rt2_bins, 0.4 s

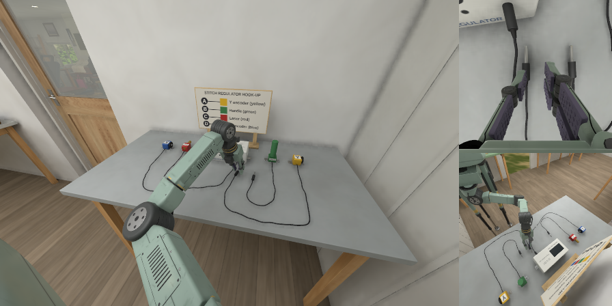R 757 274 51, 35 -11 -93, 7 -99 14, 26. Base. Camera 234 42 517, 74 39 -55, 47 -88 0

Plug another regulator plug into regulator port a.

0 127 136 121 128 128 128 200 128 128 128
